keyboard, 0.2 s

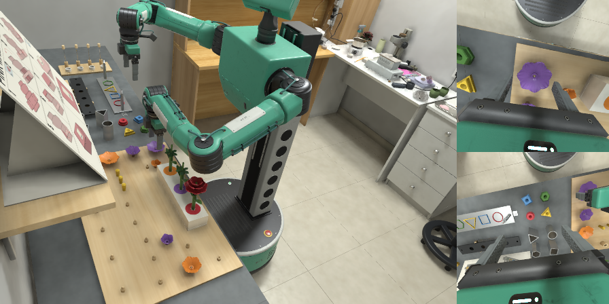R -303 655 1289, 0 100 0, 49 0 -87, 110. L -169 856 1108, 1 100 0, 51 -1 -86, 79. Base. Camera 922, 9 62 78, 99 -15 0

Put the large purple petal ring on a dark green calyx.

L> d2 f12 s1 e1
